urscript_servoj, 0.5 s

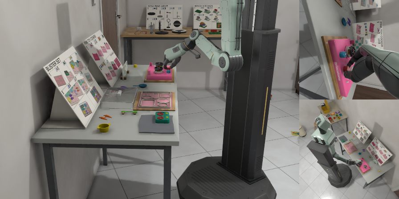R joints 100 -13 121 37 -73 -100, 123 -428 63, -13 -59 -79, 97 -23 0, 6, tips 19 39 148, 21 74 150, 9 54 76, -13 52 67. Torso joints 679. Base. Camera 1319 1229 601, -50 -79 -35, -84 54 -1
servoj([1.7459, -0.2216, 2.1037, 0.6497, -1.2692, -1.7388])
rq_move(241)
set_thumb([0.019, 0.039, 0.148])
set_index([0.021, 0.074, 0.150])
set_middle([0.009, 0.054, 0.076])
set_ring([-0.013, 0.052, 0.067])
set_torso([0.679])
set_base([0.000, 0.000, 0.0000])

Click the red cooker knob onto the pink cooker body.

servoj([1.8659, -0.0843, 1.9782, 0.8481, -1.6037, -2.0707])
rq_move(255)
set_thumb([0.022, 0.060, 0.141])
set_index([0.024, 0.054, 0.143])
set_middle([0.008, 0.053, 0.077])
set_base([0.000, 0.000, -0.0005])
